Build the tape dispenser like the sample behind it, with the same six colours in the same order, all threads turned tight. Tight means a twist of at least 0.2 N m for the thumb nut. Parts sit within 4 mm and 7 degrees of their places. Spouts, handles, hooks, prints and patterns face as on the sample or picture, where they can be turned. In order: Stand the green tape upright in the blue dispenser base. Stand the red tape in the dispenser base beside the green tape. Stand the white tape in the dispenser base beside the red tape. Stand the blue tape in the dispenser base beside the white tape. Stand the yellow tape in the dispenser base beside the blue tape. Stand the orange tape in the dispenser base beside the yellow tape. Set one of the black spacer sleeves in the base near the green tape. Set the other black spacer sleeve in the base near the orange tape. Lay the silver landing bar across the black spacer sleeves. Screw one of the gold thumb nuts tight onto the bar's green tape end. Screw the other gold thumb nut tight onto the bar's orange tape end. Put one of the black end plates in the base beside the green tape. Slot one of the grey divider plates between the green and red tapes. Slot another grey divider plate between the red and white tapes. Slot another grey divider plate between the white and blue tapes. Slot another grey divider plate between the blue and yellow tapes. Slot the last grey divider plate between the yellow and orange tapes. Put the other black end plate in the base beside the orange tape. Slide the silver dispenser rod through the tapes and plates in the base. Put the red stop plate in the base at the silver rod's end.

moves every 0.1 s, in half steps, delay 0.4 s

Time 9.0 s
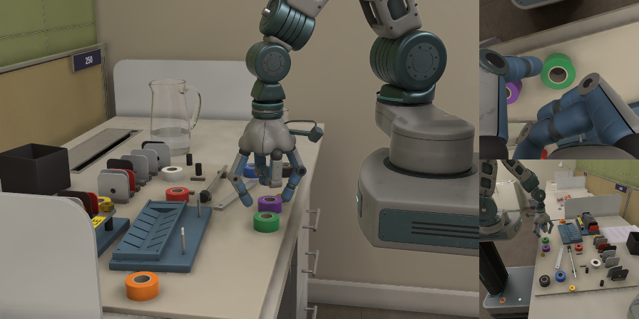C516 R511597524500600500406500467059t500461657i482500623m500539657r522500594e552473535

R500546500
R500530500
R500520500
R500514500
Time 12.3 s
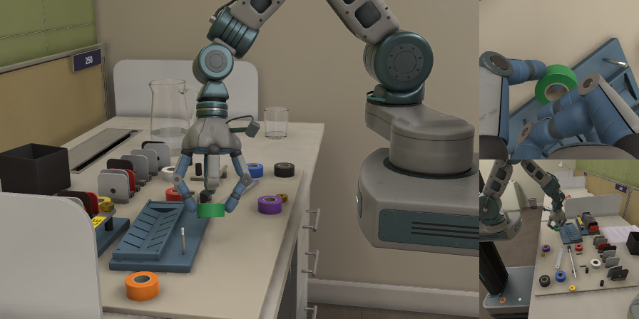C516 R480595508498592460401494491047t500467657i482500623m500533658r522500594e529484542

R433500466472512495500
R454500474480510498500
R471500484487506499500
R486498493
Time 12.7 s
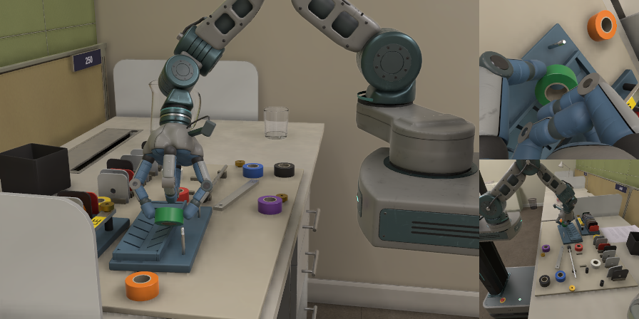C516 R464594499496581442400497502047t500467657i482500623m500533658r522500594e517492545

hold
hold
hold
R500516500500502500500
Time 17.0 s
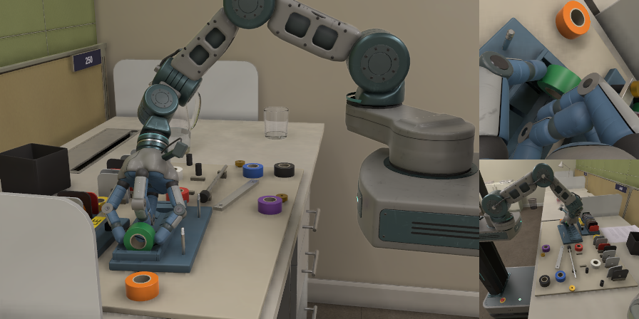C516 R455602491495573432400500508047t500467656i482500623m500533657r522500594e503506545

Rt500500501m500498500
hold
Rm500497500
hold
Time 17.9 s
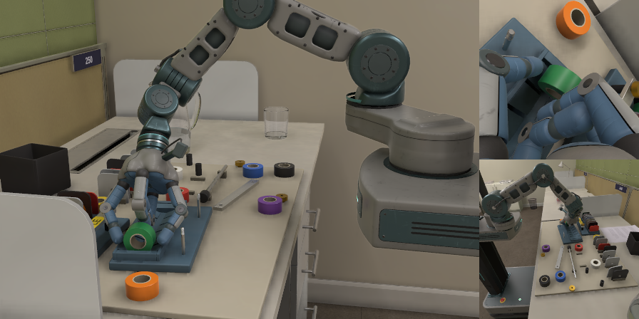C516 R455602491495573432400500508059t500462657i482500623m500540657r522500594e503506545

R510498603533478512500
R511504604535476511500
R513506604535474511500
R512508602534474509500e533494510
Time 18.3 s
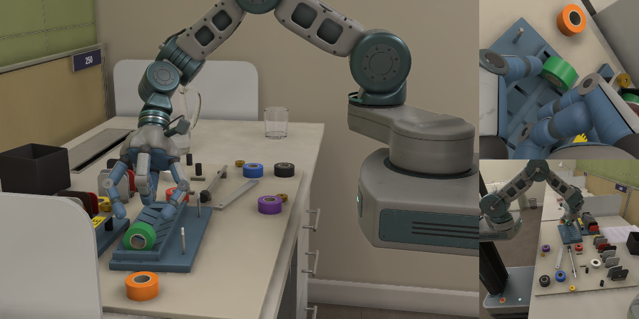C516 R456592501496578438400496502060t500461657i482500623m500539657r522500594e511497548

R513508604535474506500
R513508604535474506500
R510508603535474506500
R512508602537474504500
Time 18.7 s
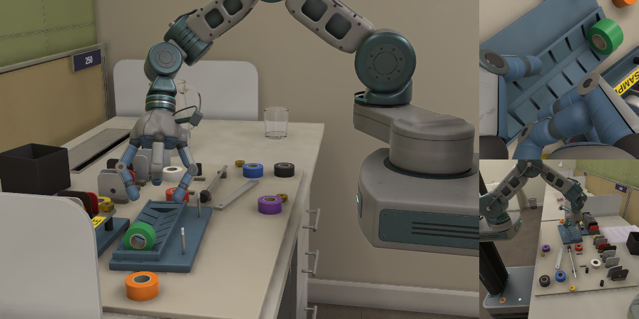C516 R458593521497589455402490486060t500461657i482500623m500539657r522500594e516494551

R510506594533476501500
R508506579529478501500
R505506557522484499500
R504504535515490500500
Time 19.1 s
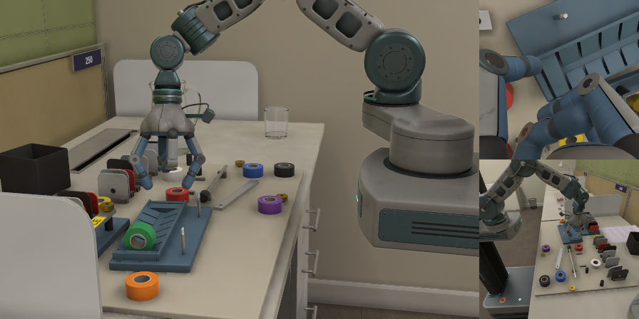C516 R460595543499597477407491465060t500461657i482500623m500539657r522500594e521493552

R501502517
hold
hold
hold
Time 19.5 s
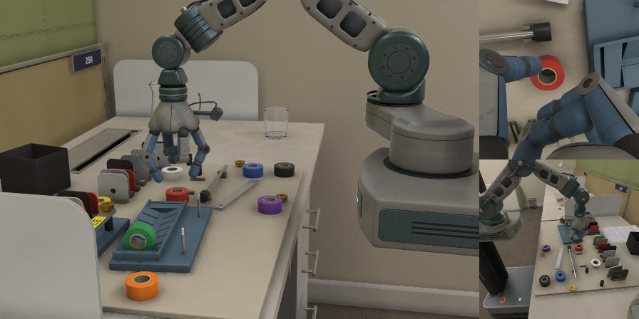C516 R463596561500600497414499450060t500461657i482500623m500539657r522500594e523492552

hold
hold
R500528500
R499552498
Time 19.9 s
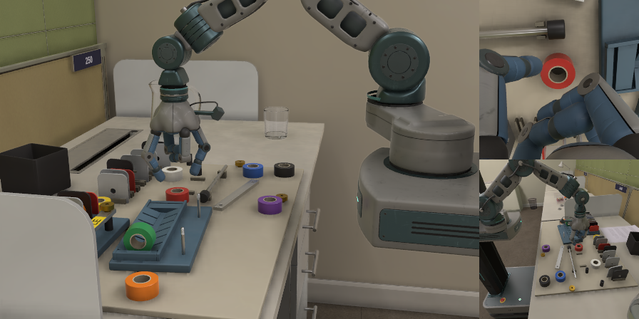C516 R463596563500600499414500449060t500461657i482500623m500539657r522500594e523492552

R499552498
R500534500e495522502
R501522502
R501516502
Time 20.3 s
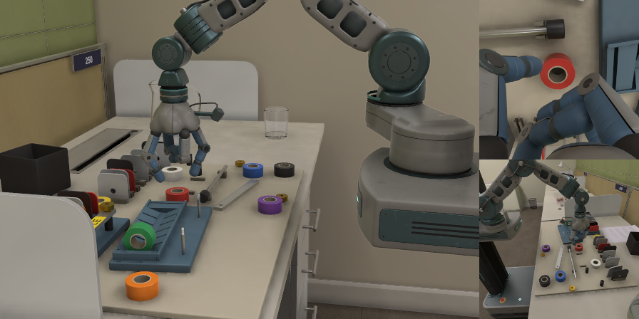C516 R463598563500600500414500449060t500461657i482500623m500539657r522500594e522493552

hold
hold
hold
Rt500507500m500493500
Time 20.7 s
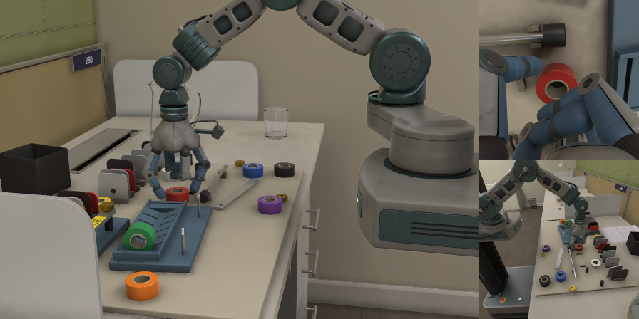C516 R463606563500600500414500449060t500461657i482500623m500539657r522500594e519498552

hold
Rt500505500
Rt500502500
Rt500502500m500496500
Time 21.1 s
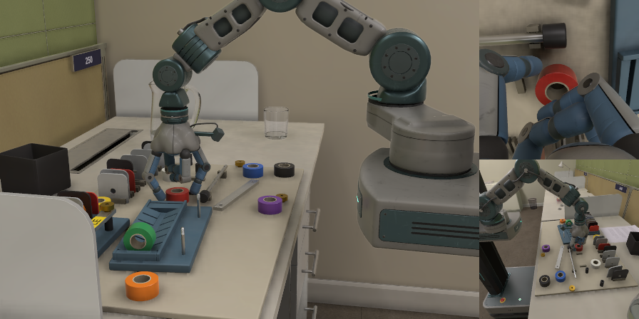C516 R463607563500600500414500449060t500461657i482500623m500539657r522500594e519499552

Rt500504499m500494500
Rm500493500
Rt500505499m500492499
Rm500492498
Rt500506498m500492496
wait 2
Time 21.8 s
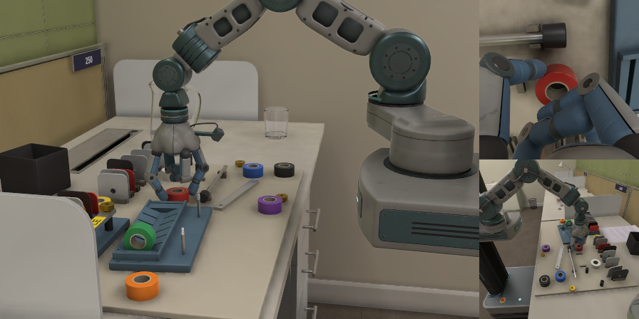C516 R463607563500600500414500449048t500467658i482500623m500533659r522500594e519499552

R499460492498502501500
R497426479494504501500
R494434452482514499500
R491470430472522497500
R489490415468526497500
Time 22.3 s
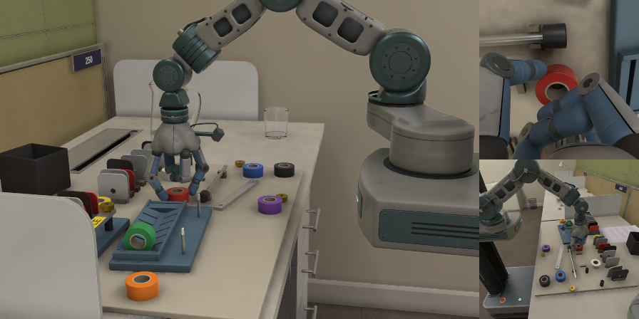C516 R463607563500600499414500449047t500468658i482500623m500534658r522500594e519499552

R489494411466528497500
R489496411465528496500
R489498411463526494500
R489498411463526494500
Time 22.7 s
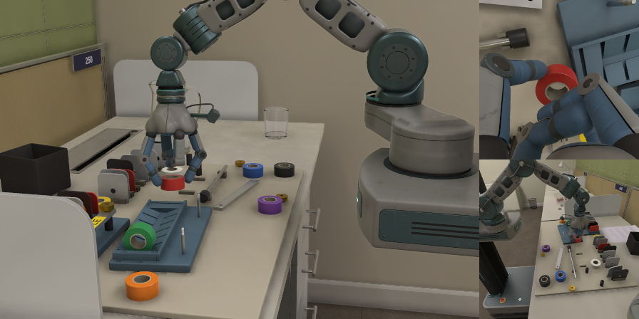C516 R461596551500599486409494460047t500468658i482500623m500534658r522500594e522493552

R491498410464526492500e476520504
R489498409465524489500e472528501
R488500412465524489500
R491500419467522490500
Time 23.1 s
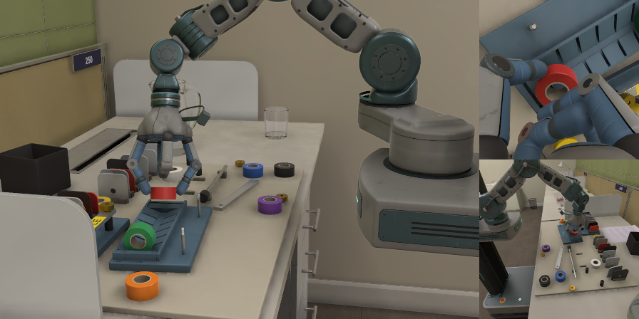C516 R459595532498593463402490480047t500468658i482500623m500534658r522500594e518494553

R494498431470518491500
R495498450477512493500
R495500469485508496500
R498500486
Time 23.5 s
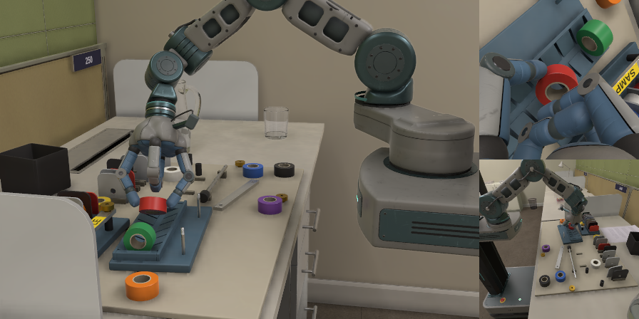C516 R457594513496582442400495500047t500468658i482500623m500534658r522500594e513498553

R500500496
hold
hold
R500516500
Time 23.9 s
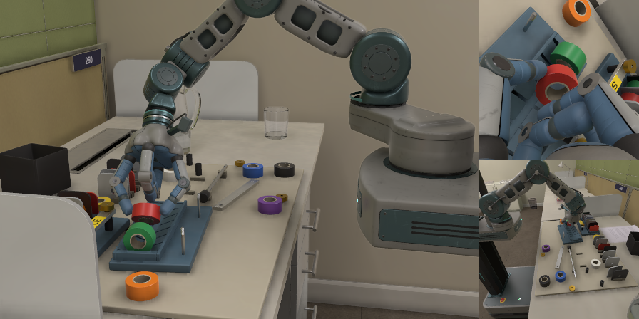C516 R456594503494573432400500509047t500468658i482500623m500534658r522500594e509501552

R500530500
R500530500
R500522500
R501512508
R502504514
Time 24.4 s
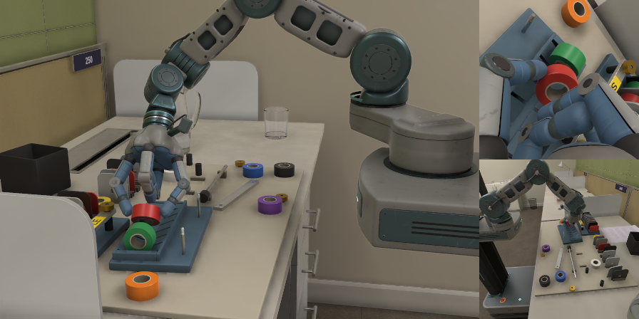C516 R456595503494573432400500509047t500468658i482500623m500534658r522500594e508502552

R503504521
R503506523
R503510523
R502512519
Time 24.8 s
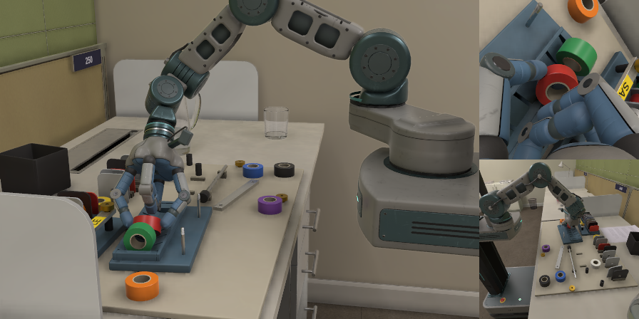C516 R456600503494573432400500508047t500468657i482500623m500534658r522500594e507505552

R500510511
hold
hold
R500492500
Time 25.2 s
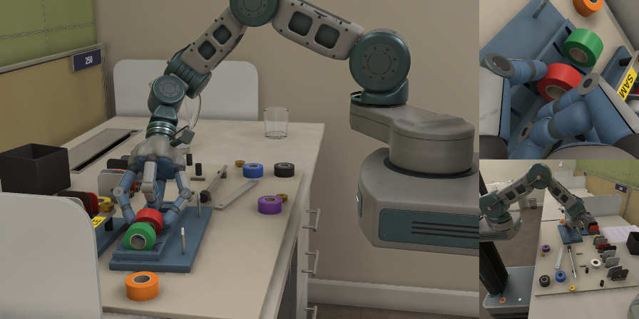C516 R456600508494573432400500508047t500468657i482500623m500534658r522500594e507506555

R501484497
R499482483
R498488466
R495496454
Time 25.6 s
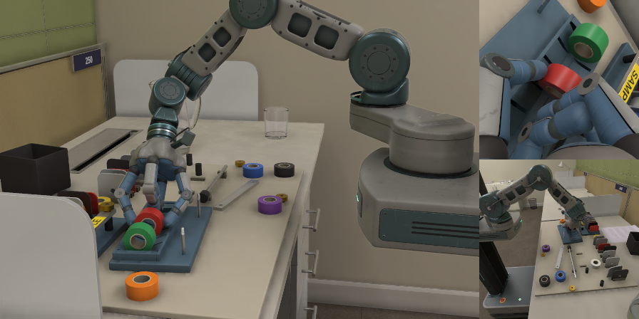C516 R456601509494573432400500508047t500468657i482500623m500534658r522500594e507507556

R496504456
R499514472
R500518491
R500514500
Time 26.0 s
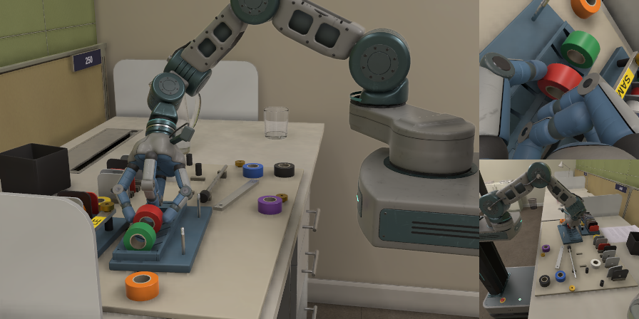C516 R456599506494573432400500509047t500468657i482500623m500534658r522500594e507504554

hold
hold
Rt500491500m500506500
Rt500486500m500509500
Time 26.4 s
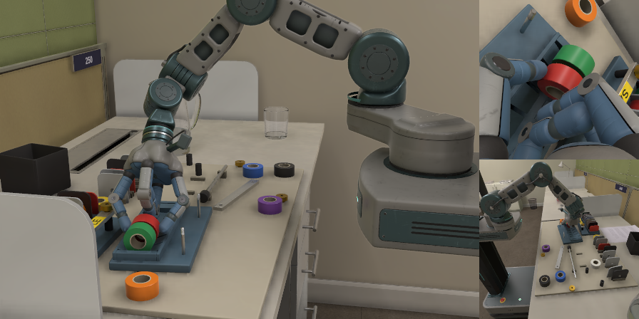C516 R456601499494573432400500508047t500468657i482500623m500534658r522500594e505505550

Rt500483499m500510500
Rt500496500m500505500
Rt500505500m500499500
Rt500508501m500496500
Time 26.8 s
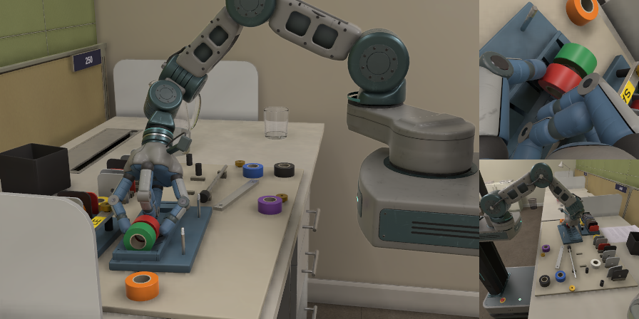C516 R455602500494573432400500509054t500464657i482500623m500536657r522500594e505505550

Rt500505500
hold
Rt500501500
hold
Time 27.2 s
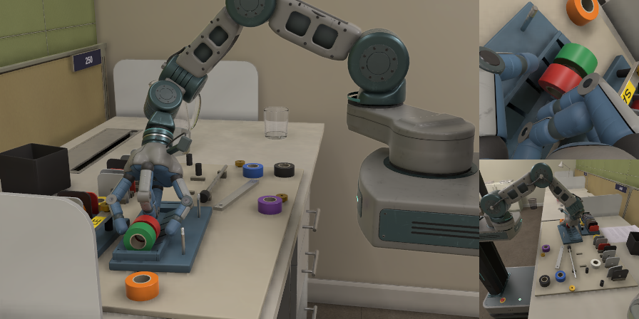C516 R455602500494573432400500508066t500457657i482500623m500542658r522500594e505505550

hold
R501458522503498501500e522482510
R502424545505494502500
R504438579514488507500
R500480600520482511500
R496502611525478513500
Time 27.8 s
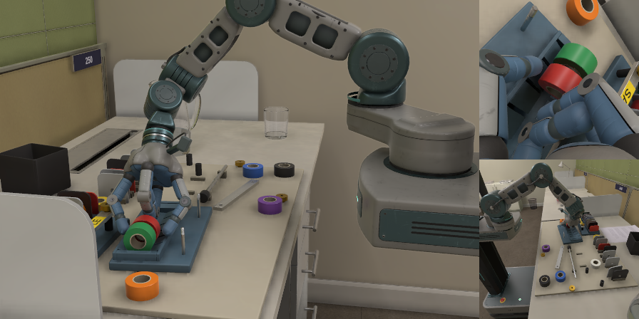C516 R456601500494573432400500508059t500461658i482500623m500539658r522500594e505505550

R498504615525476513500
R499504614527476512500
R499506614527476512500
R499506612526474510500e515512524
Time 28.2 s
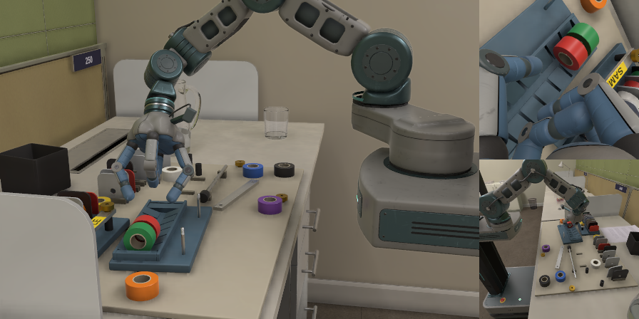C516 R456591517496580440400493498059t500461658i482500623m500539658r522500594e512499555

R498506615527474508500e512518523
R498508615527474508500e513518520
R499506612527474508500e512520519
R499506612527474506500
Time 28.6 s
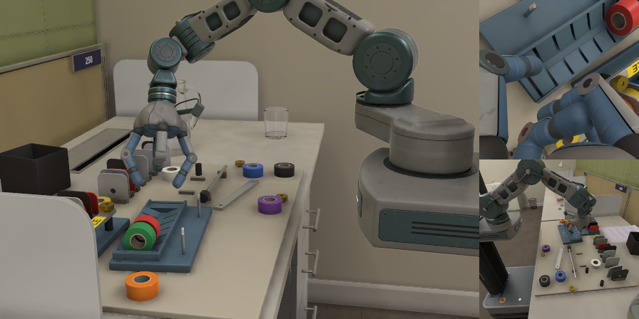C516 R456592542497589455403486479059t500461658i482500623m500539658r522500594e515499561

R497506613527474506500
R497508613528474503500
R498508610528472503500
R498506601525474502500
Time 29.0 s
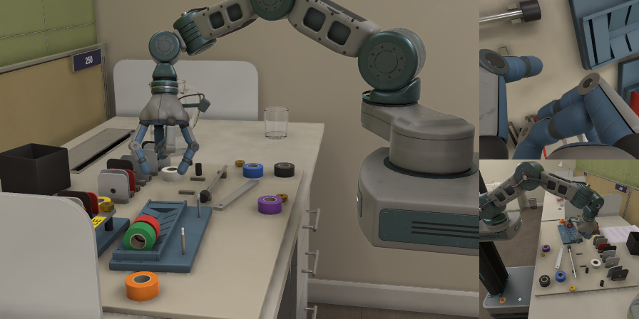C516 R455594566499596472410487458059t500461658i482500623m500539658r522500594e518503566

R499506588522478501500
R499504562518486501500
R498504536511492500500
R498502516506496499500
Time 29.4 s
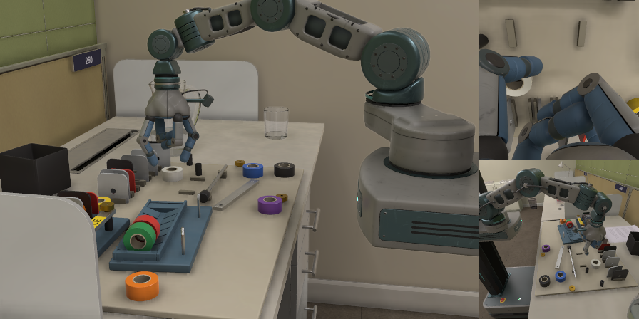C516 R455595593500600491422494438059t500461658i482500623m500539658r522500594e518511571

hold
R498500501
hold
R500504500e504506498
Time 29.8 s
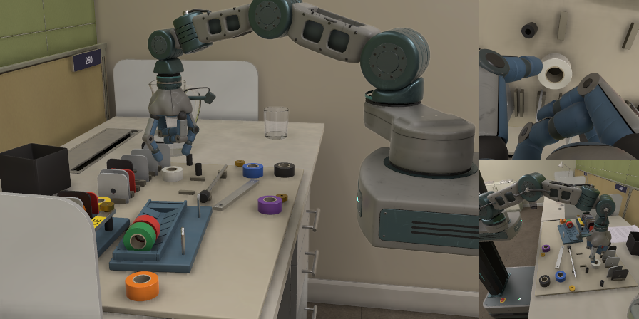C516 R455596602500600499427499432059t500461658i482500623m500539658r522500594e517513571

R500528500e503522501
R500550500501500502500e497526503
R497550499e495522502
R499534498
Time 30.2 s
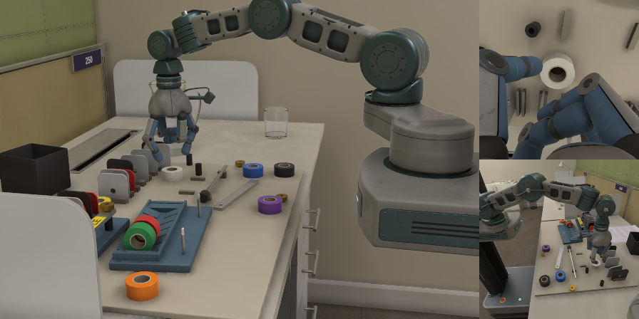C516 R455596603500600500427500432059t500461658i482500623m500539658r522500594e517513571

R500520500
R501516502
R500508500
hold
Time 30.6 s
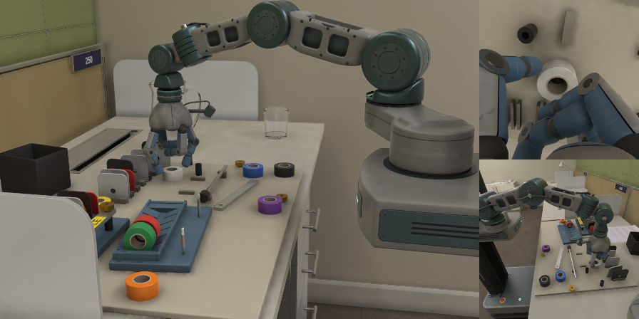C516 R455605603500600500427500432059t500461658i482500623m500539658r522500594e517518571

hold
R500500500
Rt500506500m500494500
hold
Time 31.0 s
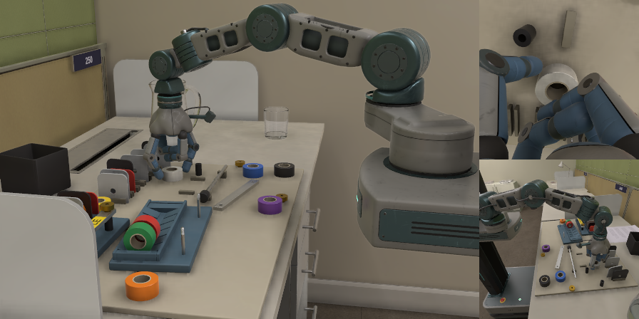C516 R455607603500600500427500432059t500461658i482500623m500539658r522500594e516519571

Rt500505500
hold
Rt500503500m500497500
Rt500504499m500495499
Rt500505499m500494499
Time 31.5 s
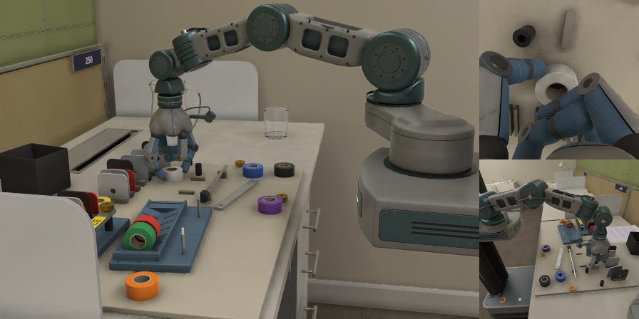C516 R455607603500600500427500432050t500466658i482500623m500534658r522500594e516519571

Rt500505498m500492498
Rm500491497
Rm500490497
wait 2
R500460491497502499500
R499424478496504500500
R501434447488514499500
R503470416480522498500
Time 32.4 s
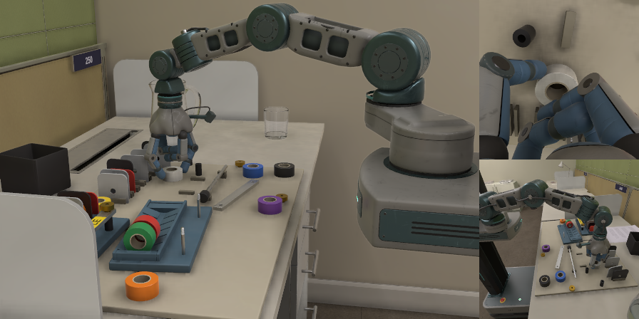C516 R455607603500600500427500432047t500467658i482500623m500533658r522500594e516519571

R500492400475526498500
R501494397473528499500
R502496394472528497500
R502498394472528495500e495486493
